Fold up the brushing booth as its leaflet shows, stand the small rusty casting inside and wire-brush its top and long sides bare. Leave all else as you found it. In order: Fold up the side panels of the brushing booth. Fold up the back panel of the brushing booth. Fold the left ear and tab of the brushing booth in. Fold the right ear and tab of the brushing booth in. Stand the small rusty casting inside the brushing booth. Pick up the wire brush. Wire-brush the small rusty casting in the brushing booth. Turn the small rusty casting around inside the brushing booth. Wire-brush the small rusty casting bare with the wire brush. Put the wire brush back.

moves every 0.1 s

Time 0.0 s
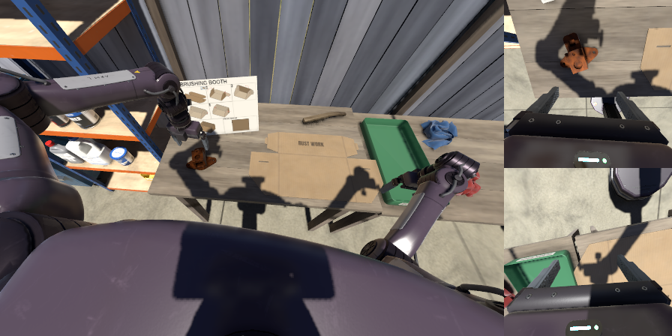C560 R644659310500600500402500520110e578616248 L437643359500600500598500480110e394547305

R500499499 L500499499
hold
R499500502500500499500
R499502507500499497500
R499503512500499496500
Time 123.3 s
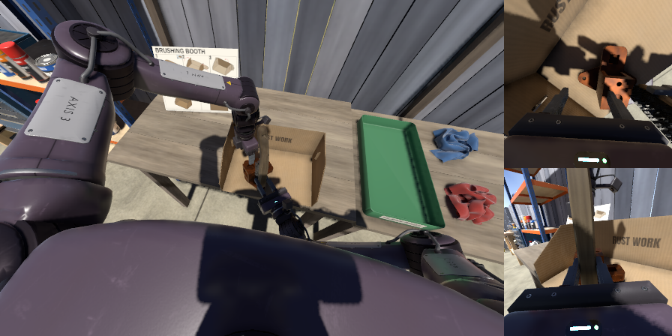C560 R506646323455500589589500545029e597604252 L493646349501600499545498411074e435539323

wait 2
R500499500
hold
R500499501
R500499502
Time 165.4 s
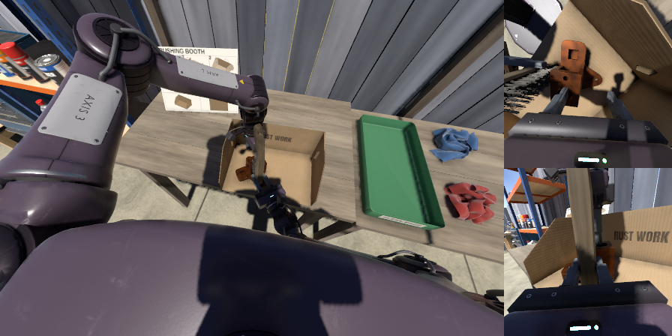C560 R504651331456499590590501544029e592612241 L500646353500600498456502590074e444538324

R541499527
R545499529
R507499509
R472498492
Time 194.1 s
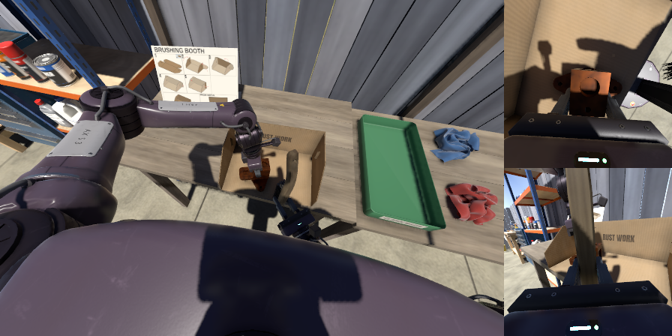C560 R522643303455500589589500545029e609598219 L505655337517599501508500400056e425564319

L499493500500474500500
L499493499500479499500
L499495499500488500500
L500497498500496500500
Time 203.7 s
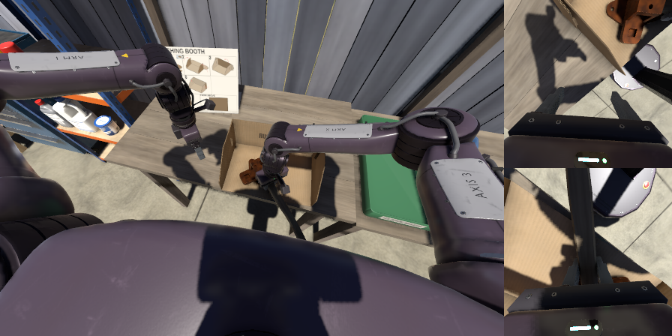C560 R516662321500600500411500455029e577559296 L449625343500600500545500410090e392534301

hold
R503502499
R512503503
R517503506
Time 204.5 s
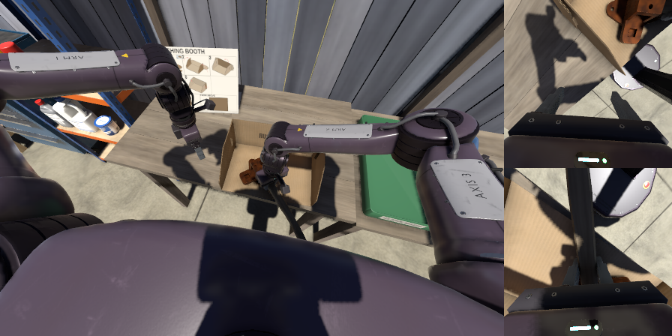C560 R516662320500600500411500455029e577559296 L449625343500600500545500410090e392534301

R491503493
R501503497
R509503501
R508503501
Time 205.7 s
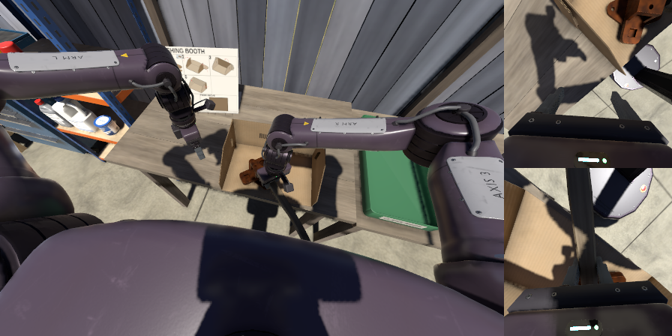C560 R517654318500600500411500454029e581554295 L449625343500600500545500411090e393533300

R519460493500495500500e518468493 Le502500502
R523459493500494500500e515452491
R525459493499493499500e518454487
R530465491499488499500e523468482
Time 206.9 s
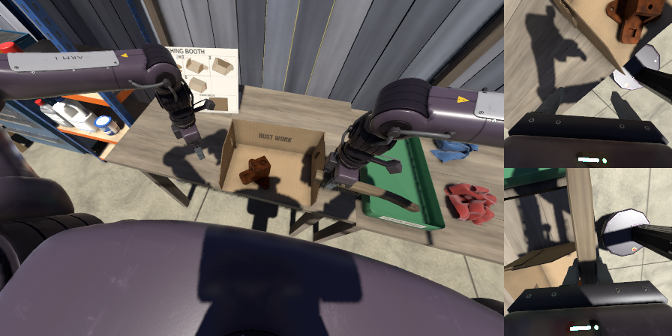C560 R560621305500600500469500405029e615527263 L449625343500600500545500410090e392534301

R505498498
hold
R499499499500500500500
hold
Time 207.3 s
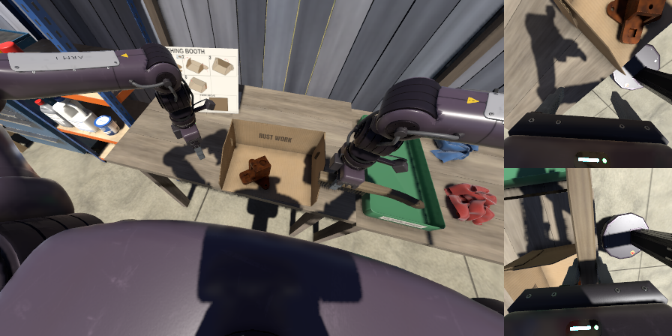C560 R562621305500600500471500404029e616528261 L449625343500600500545500410090e392534301

hold
B504501500
B510502500
B518504500
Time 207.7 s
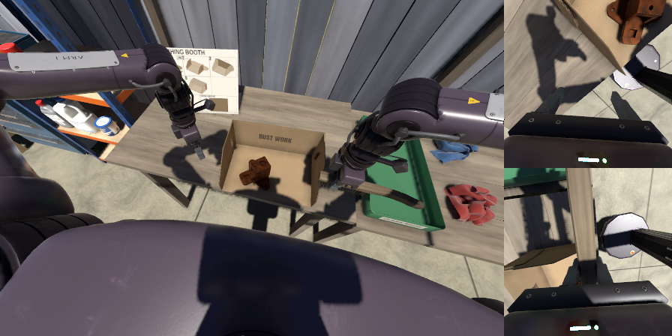C560 R562620305500600500471500404029e616528263 L449625344500600500545500411090e392534303

B525506500
B531507500
B536508500
B541509500
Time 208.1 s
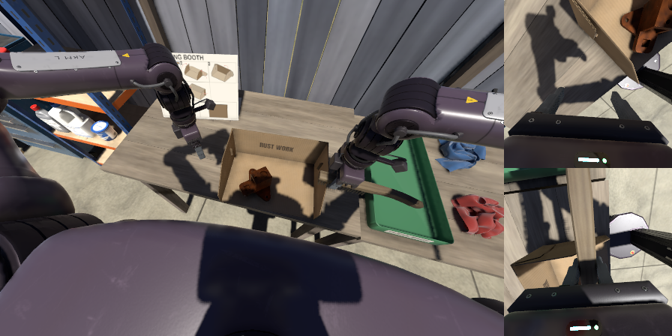C560 R562621305500600500471500404029e616528262 L449626344500600500545500410090e393534302

B544510500
B546510500
B547510500
B547511500
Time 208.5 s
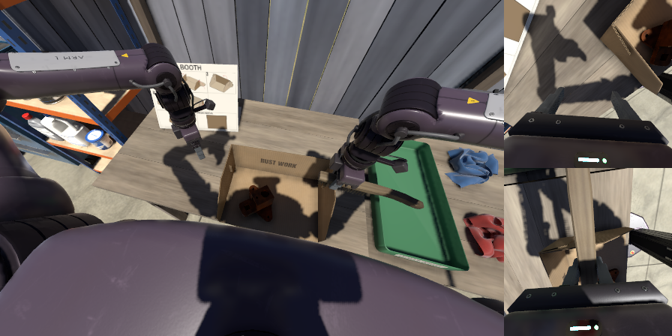C560 R562621305500600500471500404029e616528262 L449625343500600500545500411090e392534301

B546511500
B544510500
B540508500
B535508500
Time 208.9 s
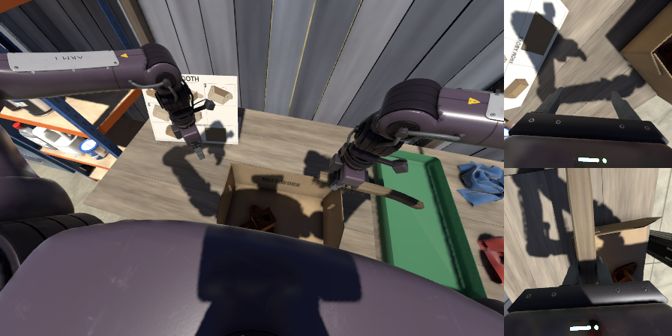C560 R562621304500600500471500404029e617528260 L449626343500600500545500411090e392533300

B530507500
B525505500
B518504500
B511503500
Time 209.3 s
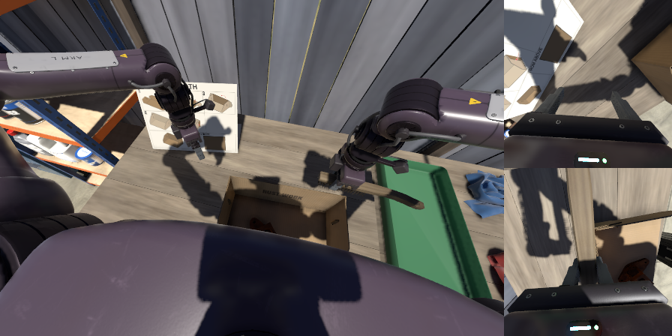C560 R562621304500600500471500404029e616528260 L449625343500600500545500411090e392533300

hold
hold
hold
hold
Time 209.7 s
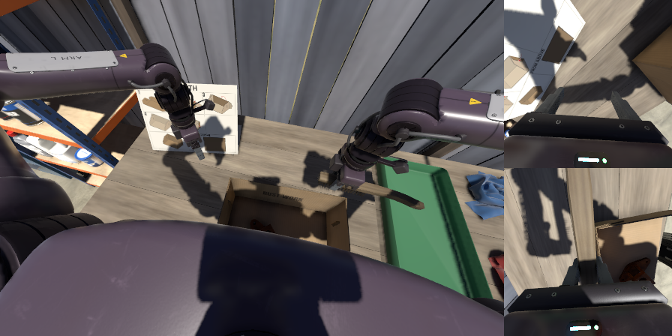C560 R562620304500600500471500404029e616528261 L449625343500600500545500411090e392534300

hold
hold
hold
hold
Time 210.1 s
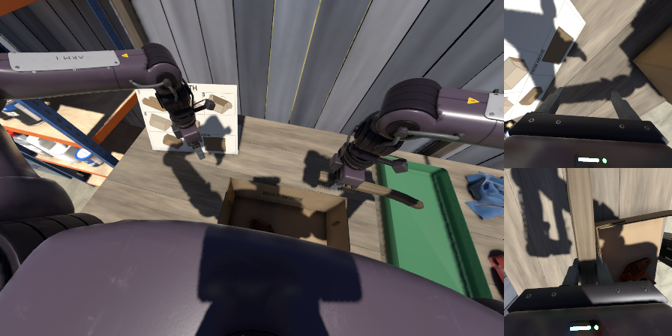C560 R562621305500600500471500404029e616528261 L449625343500600500545500410090e392534301

hold
hold
R501498512500497500500
R501498527500495500500
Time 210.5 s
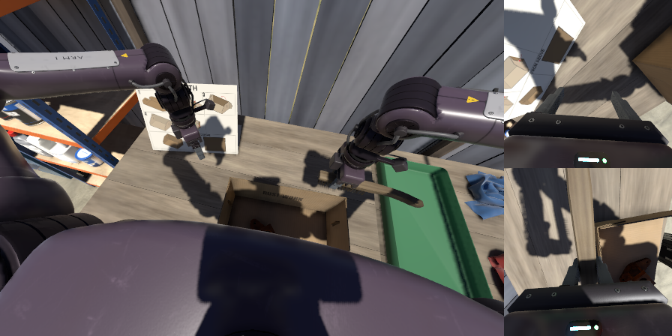C560 R562620307500600500473500404029e616527263 L449625343500600500545500411090e392534301

R502498539500493500500
R502499546501490499500
R502499549501490499500e476494527
R502498549500490500500
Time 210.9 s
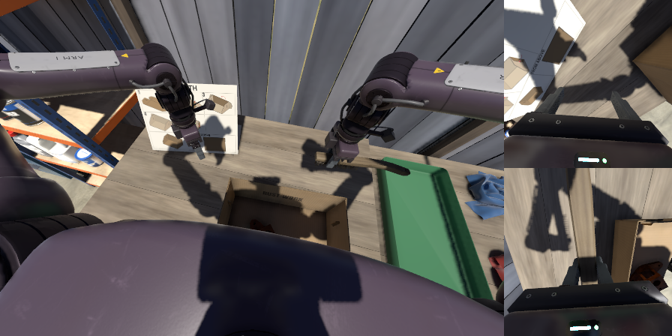C560 R563620327500600500486500401029e607526273 L449625343500600500545500410090e392534301

R503498549501490500500
R503499548501490499500
R503500548501490499500
R503504546501491500500
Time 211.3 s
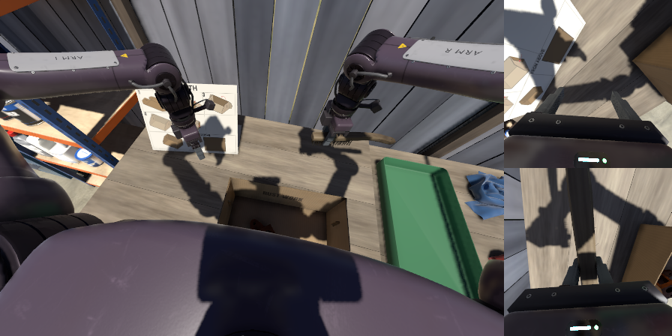C560 R564620349500600500502500400029e594527285 L449625343500600500545500411090e392534301

R503515537501493500500
R502528527501496499500
R502539518
R502545512
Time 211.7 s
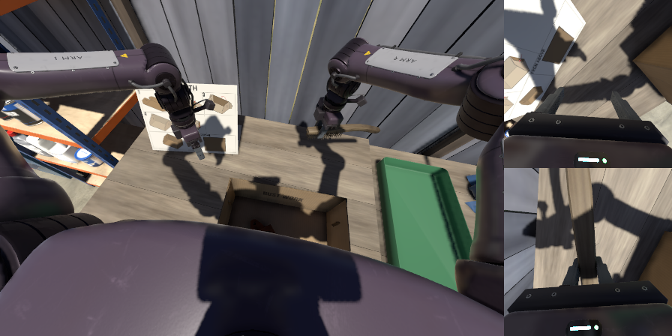C560 R565632363500600500509500400029e582536294 L449625343500600500545500411090e392534300

R502547509
R502546507e476545510
R501542503
R501538499
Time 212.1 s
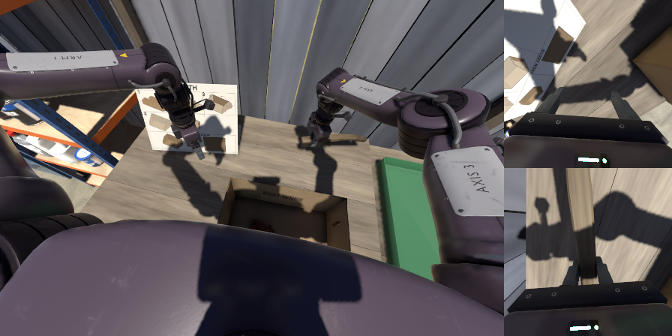C560 R565652367500600500509500400029e573553297 L449625343500600500545500411090e392533300

R501531498
R501525497
R501516497
R501510496
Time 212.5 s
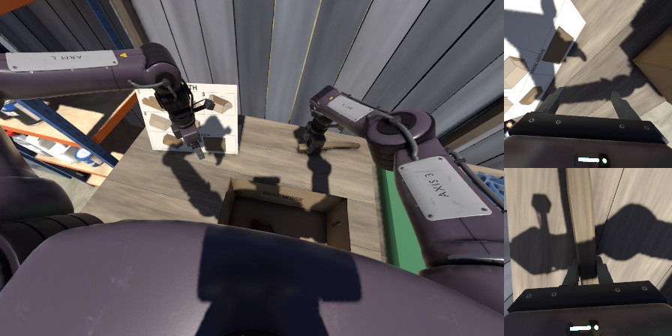C560 R566664368500600500509500400029e567563298 L449625343500600500545500411090e392533300

R501506496
R501504496500500500527
R501501497
hold
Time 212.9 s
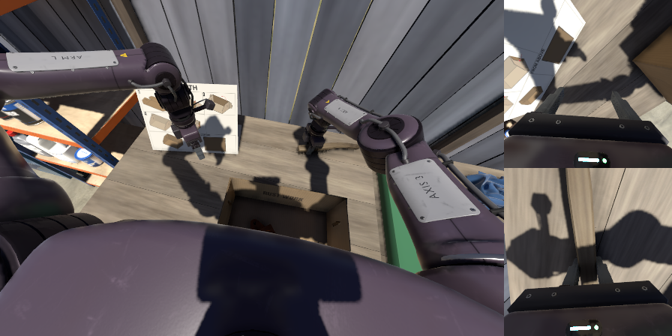C560 R566666368500600500509500400029e565565298 L449625343500600500545500411090e392533301

hold
hold
hold
hold
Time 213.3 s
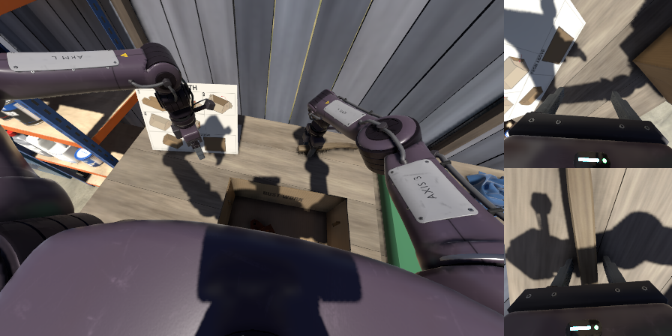C560 R566666368500600500509500400056e564565297 L449625343500600500545500410090e392533300

hold
hold
hold
hold
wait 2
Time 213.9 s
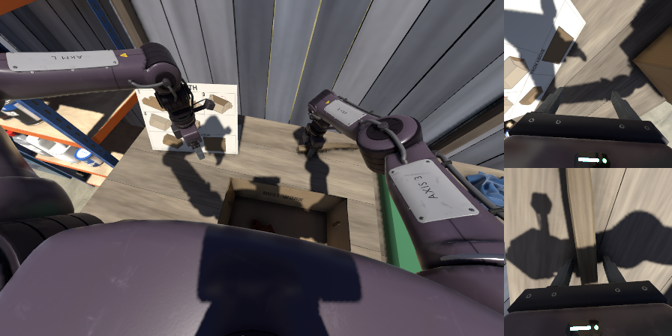C560 R566666368500600500509500400056e565565298 L449625343500600500545500411090e392533300

R501499494
R501499493
hold
R501498496
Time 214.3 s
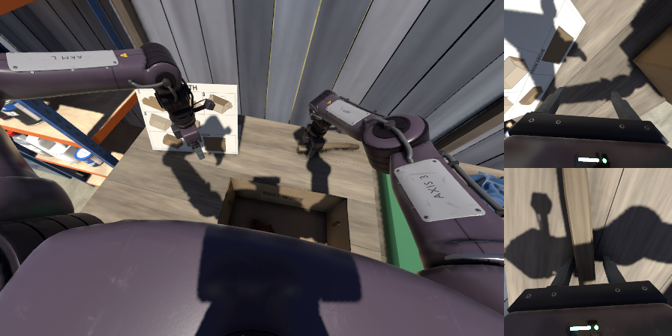C560 R566666367500600500509500400056e567564297 L449625343500600500545500410090e392533300

hold
hold
R500494497
R500487497
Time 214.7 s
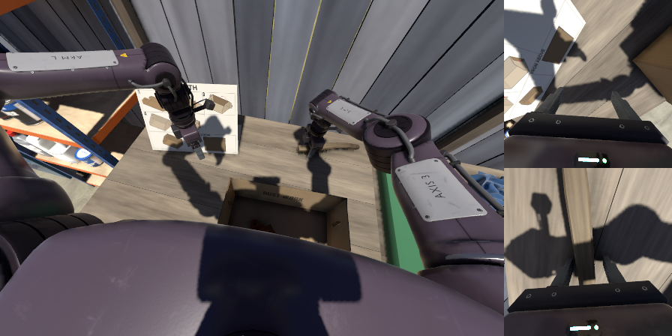C560 R565665367500600500509500400056e567563297 L449625343500600500545500410090e392533300

R501480496
R502476495500500500534
R501472496
R501468497
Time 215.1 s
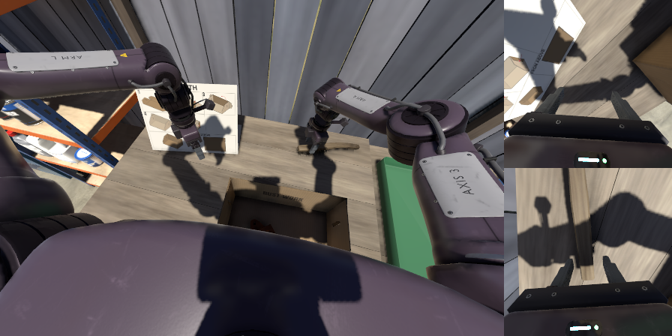C560 R565655367500600501509500400056e574555297 L449625343500600500545500411090e392533300

R501463498
R500460497
R500463497
R501469497
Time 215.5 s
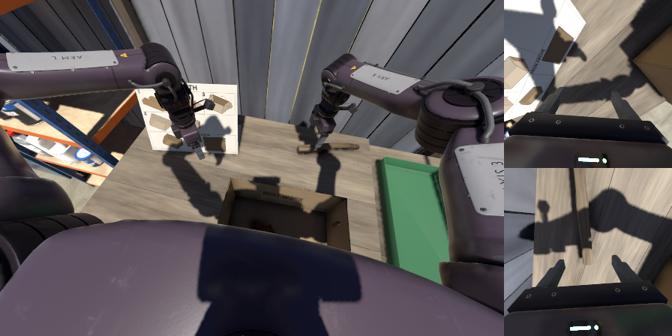C560 R565641367500600501509501400090e578545296 L449625343500600500545500410090e392533300

R501480497
R501491498
R501498498
hold
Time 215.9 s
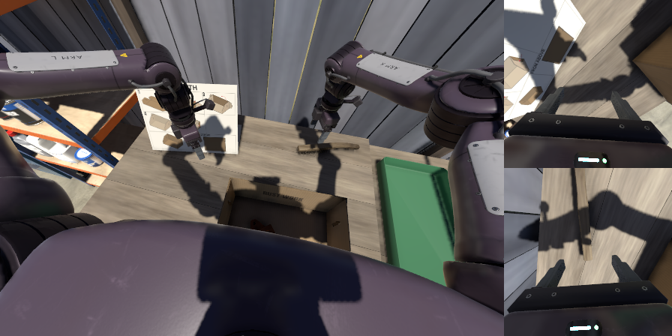C560 R566633367500600500509500400090e579542296 L449625343500600500545500411090e392533300

hold
hold
hold
R500500499
hold
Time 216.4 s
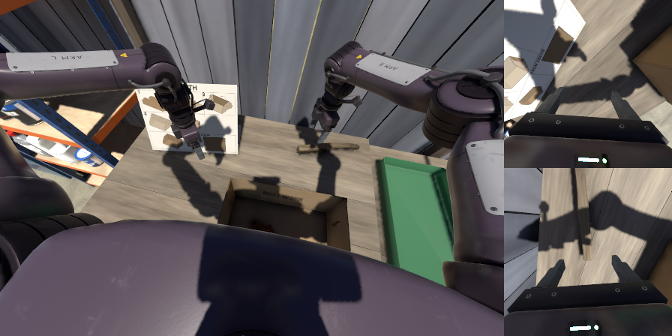C560 R565634367500600500509500400090e578542296 L449625343500600500545500410090e392533300

hold
hold
hold
hold
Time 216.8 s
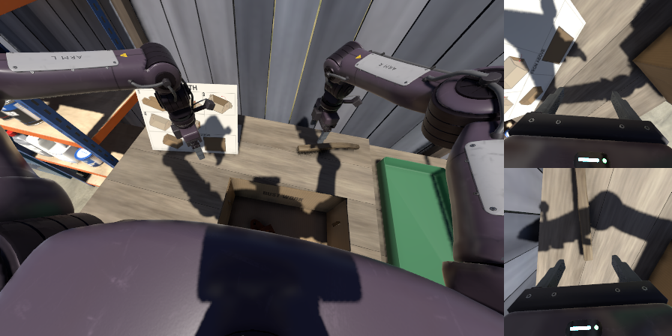C560 R565634367500600500509500400090e578542296 L449625343500600500545500411090e392533300

hold
hold
hold
hold
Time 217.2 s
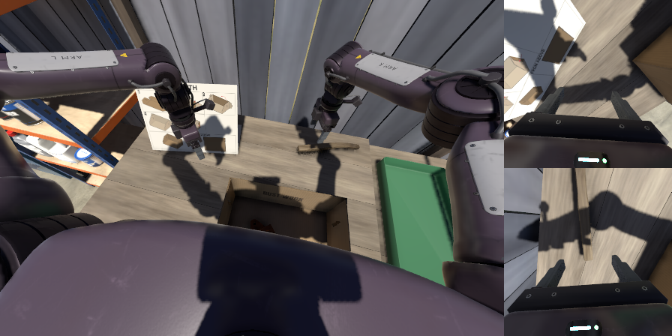C560 R565634367500600500509500400090e578542296 L449625343500600500545500410090e392533300

done
